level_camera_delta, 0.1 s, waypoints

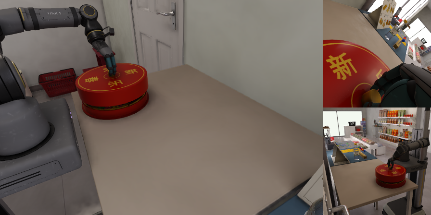R -207 282 703, 3 100 -4, 53 -5 -85, 18, tips 13 25 104, 18 55 105, 3 54 105. Base. Camera 1254, -3 54 84, 100 5 0

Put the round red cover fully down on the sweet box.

R497500500499499500486t502524490i500485495m500492497 B501501500
